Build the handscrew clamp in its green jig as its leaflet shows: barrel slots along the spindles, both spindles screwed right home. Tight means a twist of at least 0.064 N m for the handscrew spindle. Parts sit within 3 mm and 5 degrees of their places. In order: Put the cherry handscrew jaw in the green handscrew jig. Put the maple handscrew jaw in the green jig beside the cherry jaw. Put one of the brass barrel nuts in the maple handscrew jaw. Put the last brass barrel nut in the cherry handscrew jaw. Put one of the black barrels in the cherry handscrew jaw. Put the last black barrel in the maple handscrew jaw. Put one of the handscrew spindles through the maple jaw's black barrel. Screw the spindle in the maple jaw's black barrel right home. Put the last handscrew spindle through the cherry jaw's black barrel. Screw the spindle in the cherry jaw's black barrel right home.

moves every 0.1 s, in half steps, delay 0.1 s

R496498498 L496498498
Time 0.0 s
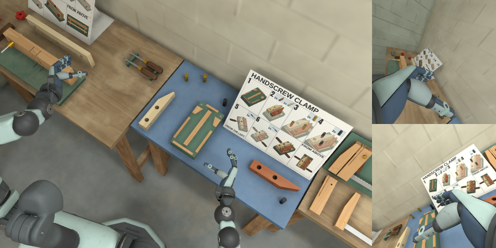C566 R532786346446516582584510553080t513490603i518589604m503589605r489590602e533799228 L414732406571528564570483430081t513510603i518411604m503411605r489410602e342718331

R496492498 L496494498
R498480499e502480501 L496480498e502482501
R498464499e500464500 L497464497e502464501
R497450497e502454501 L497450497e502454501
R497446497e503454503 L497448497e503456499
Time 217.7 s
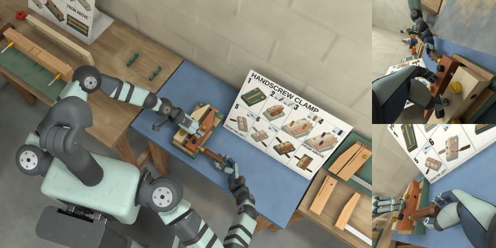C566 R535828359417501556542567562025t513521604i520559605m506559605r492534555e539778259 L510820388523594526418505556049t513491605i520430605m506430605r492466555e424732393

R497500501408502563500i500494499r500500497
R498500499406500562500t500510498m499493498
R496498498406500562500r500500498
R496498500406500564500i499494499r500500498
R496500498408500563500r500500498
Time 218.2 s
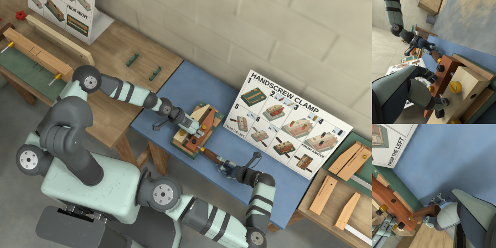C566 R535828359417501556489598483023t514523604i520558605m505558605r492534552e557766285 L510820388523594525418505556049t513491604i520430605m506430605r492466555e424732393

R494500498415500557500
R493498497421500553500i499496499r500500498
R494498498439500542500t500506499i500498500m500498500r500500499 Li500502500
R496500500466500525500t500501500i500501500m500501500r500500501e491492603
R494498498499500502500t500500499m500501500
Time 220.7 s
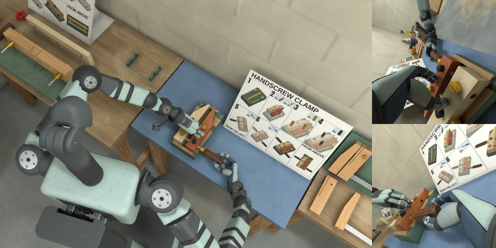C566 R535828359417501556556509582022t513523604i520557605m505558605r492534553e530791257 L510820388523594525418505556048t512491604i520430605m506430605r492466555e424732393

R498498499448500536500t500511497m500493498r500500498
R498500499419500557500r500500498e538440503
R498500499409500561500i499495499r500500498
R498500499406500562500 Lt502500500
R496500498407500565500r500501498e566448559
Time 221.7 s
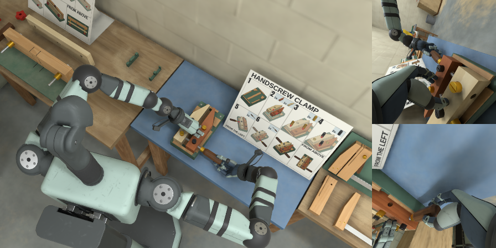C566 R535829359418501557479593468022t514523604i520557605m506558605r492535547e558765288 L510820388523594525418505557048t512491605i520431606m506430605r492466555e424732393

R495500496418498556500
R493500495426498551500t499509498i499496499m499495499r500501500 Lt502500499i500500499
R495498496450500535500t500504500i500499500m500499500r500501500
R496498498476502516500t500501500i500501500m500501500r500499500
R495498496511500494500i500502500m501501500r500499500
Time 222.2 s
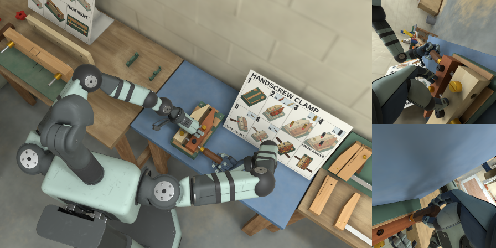C566 R535829359418501557451549428023t514521604i520557605m506558605r492536547e560761320 L510820388523594525418505557048t513491604i520431605m506430605r492466555e424732393

R495498496540498473500t500500499m500501500
R498498495555498462500t500500499i500502500m500502500 Lt502499501
R499498497568500453500t499499499i500503500m500504500
R498498499581500443500t498496500i500505500m500505500r500500502
R497498501592500437500t497495500r500499504 Li500499500
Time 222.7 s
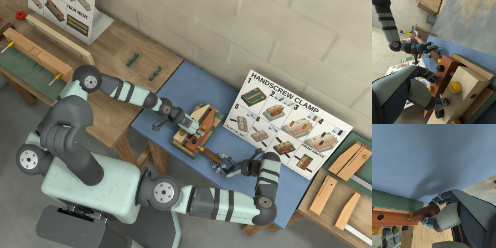C566 R534829359417501556478591465030t515518604i520561605m506562605r492535547e558764290 L510820388523594526418505557048t513491604i520431605m506430605r492466555e424732393

R498498499594500436500i500503500r500499505
R500498500594500436500r500499505
R500498500594500436500r500499504e428546404 L496506498500500500500i500499501
R498498499592502437500r500500503 Lt502500500
R498500499592502437500r500500502
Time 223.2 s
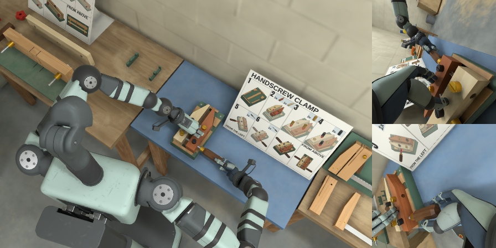C566 R534828359417501556533581548037t513514604i520563605m506564605r492534554e541775261 L510820388523594526418505556048t512491604i519430606m506430605r492466555e424732393

R499500497594500436500t500504500i500497500m500496500 Li501500500
R499500497593500435500i500495500m500495500e452570486
R499500497574500449500t500504500
R498500499540500471500t500503500i500496500m500495500
R497500501491500505500t500503500i500496500m499500500 Lt502500500
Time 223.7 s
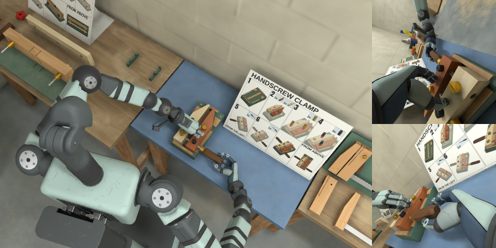C566 R535828359417501556556511582028t513518604i520559605m506559605r492534555e531789257 L510820388523594526418505556048t513491604i520431605m506430605r492466555e424732393

R496500498444500539500t500503500
R496498498416500560500t500503501i500501500m500501500e537438505 Li501499500
R496500500408502563500t500503501
R496500500406500562500t500503499i499497499m500497499 Lt502501501
R498500499406500562500t501507498i499494499m500495499r500500498 L496506498
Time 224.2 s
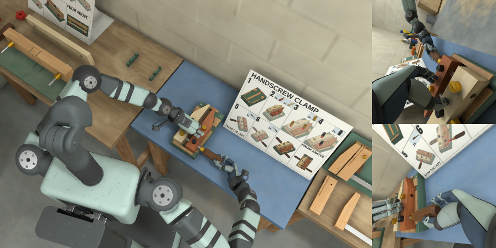C566 R534829359417501556533582548025t513522605i520559605m505560605r492534555e542775262 L510820388523594526418505556048t513491604i520430605m506430605r492466555e424732393

R498498499406500564500t501508497i499492498m500494498
R498500499408502563500t500506499i499494499m500496499r500500497
R496500498406500564500t500507498i499494499m500496499 Li500499500
R496500498408500563500r500500498
R496498498412500560500t500508498m500497499r500500498
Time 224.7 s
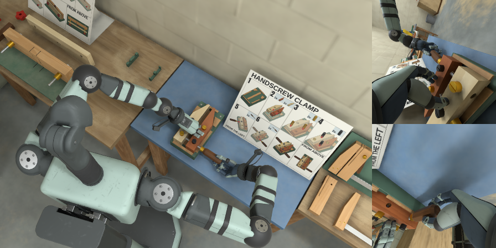C566 R534829359417501556477591465023t513521604i520556605m506557605r492534552e558764290 L510820388523594526417505556048t513491605i520431605m506430605r492466555e424731393

R497498497421500553500t500509498r500500498 Lt502501500
R494498498432500547500t500507499i500497500m500498500 Lt502501499
R496498500454500533500t500502500i500499500m500499500r500500501
R496498498481500514500t500500499i500501500m500501500
R494498498515498491500t501499500 Lt501501500
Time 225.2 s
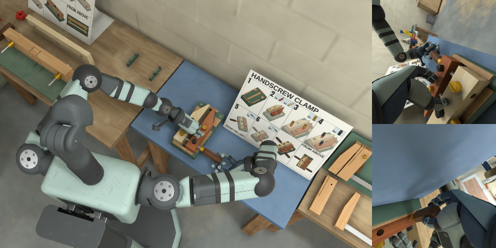C566 R534829359418501557451549428024t513520604i520557606m506558605r492534551e560761320 L510820388523594526418505557048t513491604i520430605m506430605r492466555e424731393

R495498496540498473500i500501500m500501500
R500498496552500465500t500499500i500502500m500502500
R500498500562500457500t499498500i500504500m500504500
R497498501577500446500t499496500i500504500m500504500
R497498501588500440500i500504500m500504500
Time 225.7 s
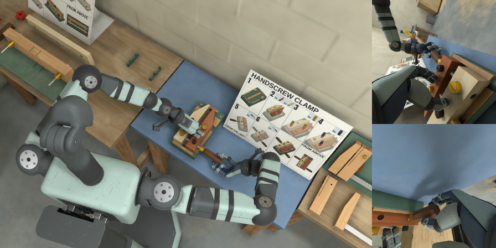C566 R534829359417501556477591465031t513517604i520560606m506561605r492534552e559764290 L510820388523594526418505556048t513491604i520430605m506430605r492466555e424732393

R498498499592500437500t500498500i500503500r500500502
R500498500592500437500r500500503 Lt502501501
R499498497593500435500r500500503e432544404
R499498497593500435500
R498498499594500438500t499500500r500500501
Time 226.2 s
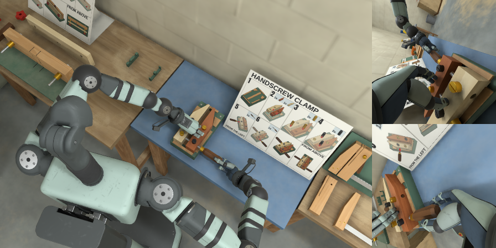C566 R534828359417501556533582547036t513515604i520563606m506564605r492534555e542774262 L510820388523594526418505556048t512491605i520430605m506430605r492466555e424732393

R499500497594500438500t499504500i500496500m500497500
R499502497592500437500t500505500i500494500m500495500
R499502497574500449500t500505500e467562497
R496500498544500469500t500504500i500495500m500495500 Lt502501500
R496500498497500501500t500504500
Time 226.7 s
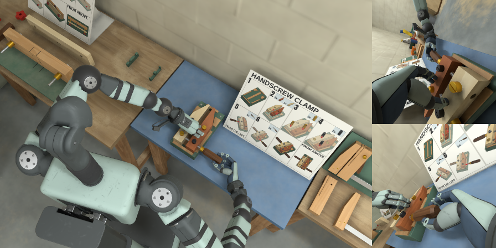C566 R534828359417501556556512582026t513520604i520558606m506559605r492534555e532788258 L510820388523594526418505556048t512491605i520431605m506430605r492466555e424732393

R498500499448500536500t500499500i500498500m499500500
R498500499418500556500t500504499i499497499m499498499e535436504
R496498500409502561500t501509498i499494498m500495498r500500498
R496498500408502563500m500495498
R496500498408500563500t500507499r500500497
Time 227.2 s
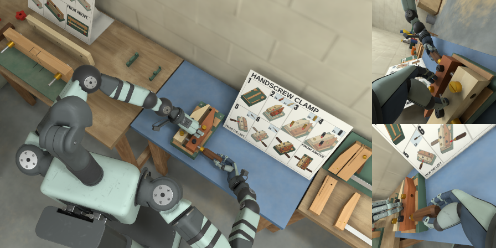C566 R534828359417501556534580549022t513522604i520556605m505558605r492534554e542774261 L510820388523594526418505556048t513491605i520430605m506430605r492466555e424732393

R496500498406500564500
R496500498406500564500r500500498
R496500498406500564500t500507498m500496499r500500498 Lt502501499
R496500498408500563500t500508498r500500498
R494498498412500558500
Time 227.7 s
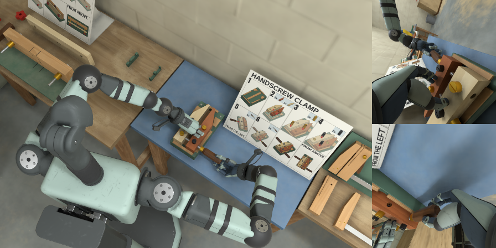C566 R534829359417501556478592466022t513521604i521556605m505557605r492534551e558764289 L510820388523594526418505556049t513491604i520430605m506430605r492466555e424732393

R495498496421500553500t500509498r500500498
R495498496430500548500t499507498i499496499m500497499
R494500498450500535500t500503500i500499500m500499500r500500499 Lt501500501
R496498500475500518500t500501500i500501500m500501500r500500501
R496498498491500507500t500499500m500501500
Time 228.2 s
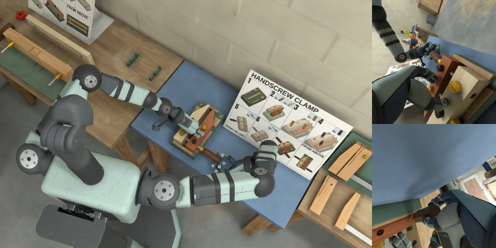C566 R534829359418501557451548427024t513520604i521556605m505557605r492534549e560762322 L510820388523594526418505556048t513491604i520430605m506430605r492466555e424731393

Ri500501500m500501500 Li500500501
Rt500499500i500501500m500501500
Rt500498500i500503500m500503500 Li501500500
Rt500495500i500507500m500505500r500500502
Rr500500503
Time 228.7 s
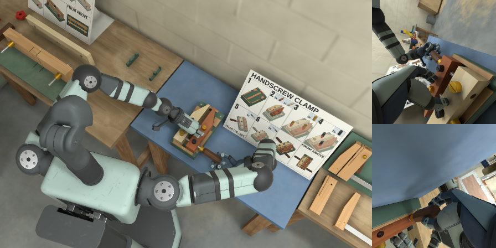C566 R534829359418501557450546427030t513518604i521560605m505561605r492534550e560762323 L510820388523594526418505556048t513491605i520430606m506430605r492466555e424732393

Ri499504500r500500504
R496498498503500497500r500500503
R494498498524498484500r500500503e511498433
R497498497548498468500
R499498497564500456500
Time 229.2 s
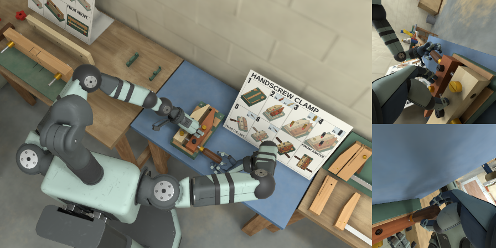C566 R534829359417500556457564436036t513514604i520564605m505563605r492534555e561762310 L510820388523594526417505556048t513491605i520430605m506430605r492466555e424731393

R500498500577502446500t499500500
R499498502587502439500
R500498500592500437500
R498498499592500437500
R498498499593500435500 Lt501500500
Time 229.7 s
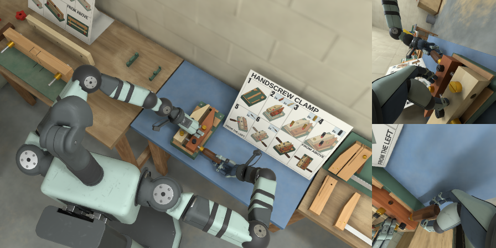C566 R534828359417500556505600507037t512514604i520564605m505563605r492534556e551769273 L510820388523594526417505556048t513491605i520430605m506430605r492466555e424732393

R499498497593500435500
R499500497591500439500 Li500501500
R499500497592500437500
R499500497593500435500
R499502497586500441500
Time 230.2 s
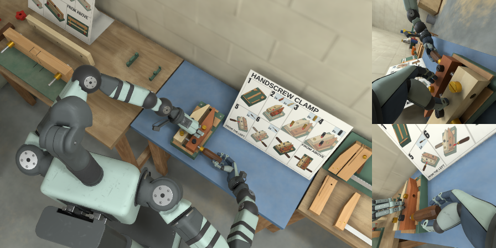C566 R534828359417501556551543574037t512514604i520564605m505563605r492534556e535782257 L510820388523594526418505556048t513491604i520431605m506430605r492466555e424732393

R497502497561500458500
R496502498531500478500
hold
R498500499503500499500
hold
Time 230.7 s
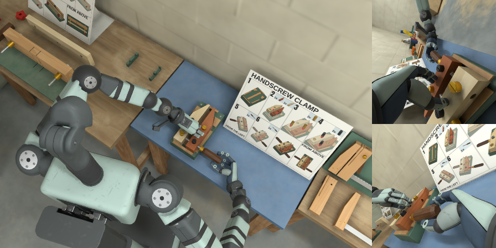C566 R534829359417501556556509582037t512514604i520564605m505563605r492534556e532788258 L510820388523594526418505556048t513491604i520431605m506430605r492466555e424732393

Li501500500
Lt501499500
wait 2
Rt500504500i500497500m500497500
R497498501494500504500t500505500i500495500m500495500 Lt501500501
R497498501463500526500t500505500
R498498499427500549500t500504500i500495500m500495500e528442496
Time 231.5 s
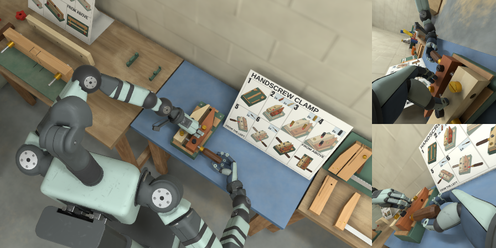C566 R534828359417501556555523581029t512518604i520560605m505559605r492534556e533786257 L510820388523594526417505556048t513491605i520431605m506430605r492466555e424732393

R496498500412500560500t500504500i500496500
R496500500408500563500t500501500i500499500m499500500
R496500500406500564500t500503499i500498499m500498499r500500499 Lt501500500
R496498500406500564500t501508498i499496499m500496498r500500498
R497498501409502561500t501511497i499494498m500494498r500500497 Lt501500499
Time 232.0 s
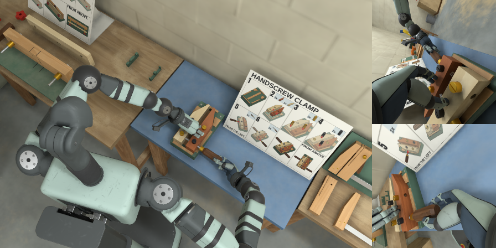C566 R534829359417501556518595526024t512521604i520558605m505557605r492534555e547770268 L510820388523594526417505556048t513491605i520431605m506430605r492466555e424732393

R497498501408502563500 Li500500501
R497498501408500563500t502511498i499493499m500495499r500500498
R498498499407500565500r500500498
R498500499414500559500r500500498
R496500498423500554500r500500498
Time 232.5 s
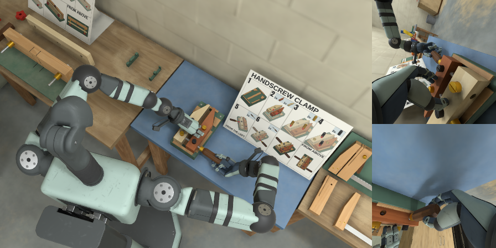C566 R534829359417501556464577446022t513522604i520557605m505556605r492534551e561763300 L510820388523594525418505557048t513491604i520430606m506430605r492466555e424732393

R496498500438500543500t501506499i500497499m500498499r500500499
R497498501463500526500t500501500i500501500m500501500r500500501
R496498498500498500500t500500499e498490510 Li500500499
R495498496537498474500t500499500i500501500m500501500e506492409
R497498497561500458500i500501500m500501500 Lt501500501
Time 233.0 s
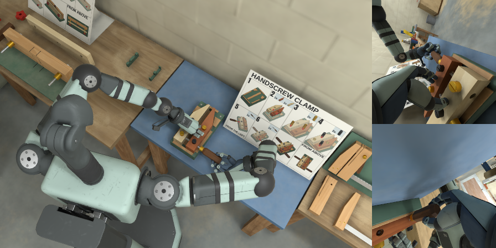C566 R533828359417501556456560433025t513520604i520558605m505557605r492534551e561761311 L510820388523594525418505557048t513491604i520430605m506430605r492466555e424731393

R501498498574500449500t500499500i500502500m500502500
R499498502586500441500t500496500i500505500m500505500
R497498501592500437500t500495500m500506500r500500502
R500498500593500435500t500496500r500500503
R500500500592500437500t500498500r500500503
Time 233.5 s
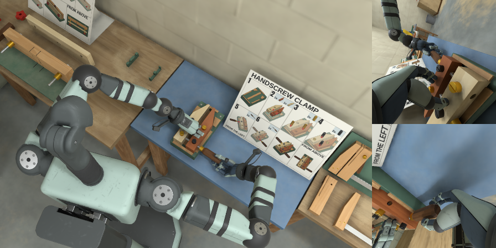C566 R533828359417501556502600501035t513515604i520564605m505563605r492534553e552770275 L510820388523594526417505556048t512491605i520430605m506430605r492466555e424732393

R500500500592500437500
R499498497592500437500r500500501
R499498497592500437500t500501500i500499500r500500501 Li501500501
R499500497594500438500t500505500i500495500m500497501
R499502497592500437500i500494500m500496501 Lt502500500
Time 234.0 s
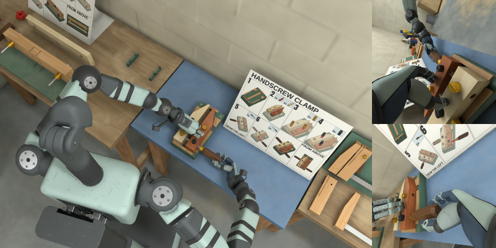C566 R534828360417501556549548572034t513516604i520562606m505563605r492534555e534783257 L510820388523594526418505556048t512491605i520430606m506430605r492466555e424732393

R498502499569502451500t500505500i500494500m500495500
R498500499537500474500t500504500i500496500m500494500
R498500499487500510500t500504500i500499500
R498498499441500542500t500503499i500497499m500498499e521456496
R496498498414500559500t501508498i499495498m500497498r500500498
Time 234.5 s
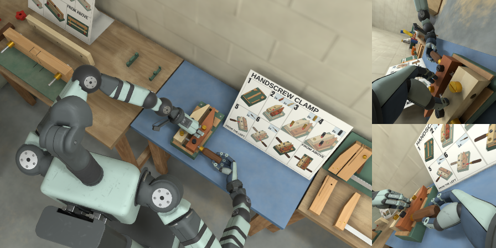C566 R534828360417501556553535577025t512520605i520558606m505558606r492534556e533785257 L510820388523594526418505556048t513491605i520430606m506430605r492466555e424732393

R496498500408500563500 Li500500499
R497500501406500564500t502508498i499494499m500496498r500500497e565444547
R498500499406500562500t502509498m500495499
R498500499406502562500t502510498i499493499r500500498 Lt501500499
R496500500406502564500t502509498r500500498
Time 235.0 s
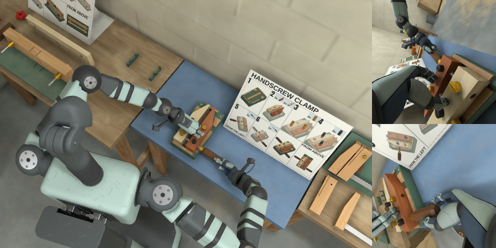C566 R533829360417501556511598514023t513522604i520557605m506557605r492534552e549771271 L510820388523594526418505556048t513491604i520430605m506430605r492466555e424732393

R496498500406500564500t501506499i499495499m499498499r500500498
R496498500408500563500t501508498m499497499r500500498 Li500501501
R496498498411500562500t501509498i499494499r500500498 Lt502499501
R496498498416500560500t501510497i499494498r500501498
R496500500430500548500t500506499i499496499m500498499r500500499
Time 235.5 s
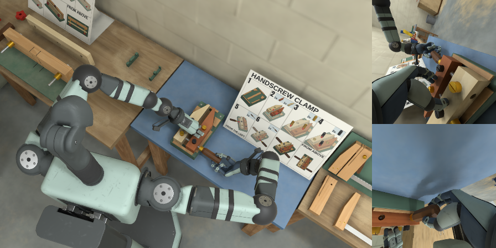C566 R533828360417501556458566438022t513521604i520557606m505556605r492534549e561761307 L510820388523594525418505557048t513491604i520430606m506430605r492466555e424732393

R496500500460500527500t500501500i500500499m500501500r500500501
R496498498497500503500t500499500i500501500
R495498496539498475500i500501500m500501500
R497498497567498455500t501499500i500501500m500502500
R499498497582500444500i500502500
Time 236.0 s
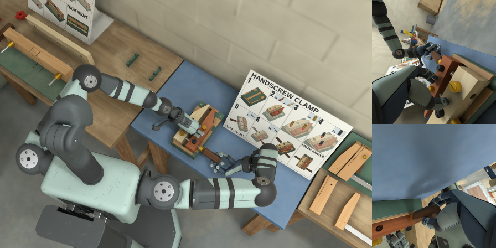C566 R533829359417501556462573443026t513519604i520558605m505558605r492534550e561762303 L510820388523594526418505556048t513491604i520430606m506430605r492466555e424731393

R499498502589500438500t500496500i500505500m500505500 Lt501500500
R499498502590500436500t499495500i500506500m500505500r500500503
R499498502592500437500t499496500i500504500r500500504
R498498499592500437500r500500504
R499498497592500437500e426546408
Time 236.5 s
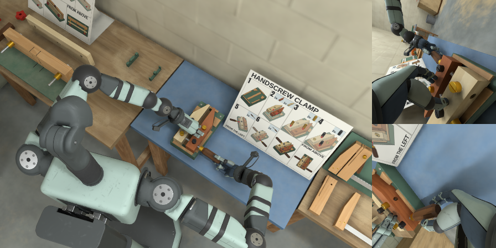C566 R533828360417501556516596522036t513515604i520564605m505563605r492534554e548771269 L510820388523594526418505556048t512491604i520431606m506430605r492466555e424732393

R499498497592500437500r500500502
R499500497592500437500t500502500i500499500
R499502497592500437500t500505500i500495500m501496500 Li501500499
R499502497588500440500e454570491
R498500499564500456500t500504500i500495500
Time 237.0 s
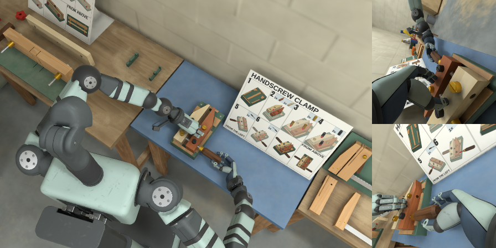C566 R533828360417501556554527580030t513518604i520561605m505561605r492534556e532787257 L510820388523594526418505556048t512491604i520430605m506430605r492466555e424732393

R498500499530500480500t500504500i500495500m500496500
R496500498478500517500m500496500 Lt502500501
R496498498432500547500t500501500i500499500m499500500 Li501500501
R496498498411500562500t501505499i499498499m500499500r500500499e544432508
R496500500406500562500t501510498i499495499m500497499r500500497
